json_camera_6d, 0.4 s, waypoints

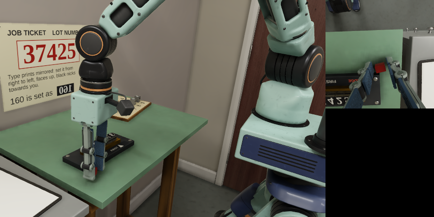R -158 133 608, -11 94 33, -29 29 -91, 31. Base. Camera 377, 10 -94 -33
{"arm": {"position": [-0.158, 0.133, 0.608], "rotation": [0.951, 0.192, -0.241, -0.289, 0.290, -0.912], "gripper": 0.031}, "base": [0.000, 0.000, 0.000]}

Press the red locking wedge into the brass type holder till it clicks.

{"arm": {"position": [-0.158, 0.132, 0.607], "rotation": [0.951, 0.193, -0.241, -0.290, 0.289, -0.912], "gripper": 0.011}, "base": [0.000, 0.000, 0.000]}
